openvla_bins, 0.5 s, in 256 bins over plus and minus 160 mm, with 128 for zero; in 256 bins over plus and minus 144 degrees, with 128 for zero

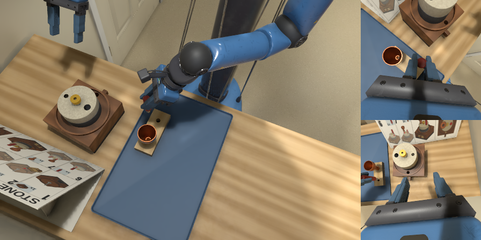R -307 -232 699, -23 82 53, -94 -33 9, 60. L -99 -54 753, -60 39 69, -13 -91 40, 21. Base. Camera 805, 5 -41 -91

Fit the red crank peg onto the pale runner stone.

128 128 128 128 128 128 164 41 79 82 128 130 132 1 128 128 128
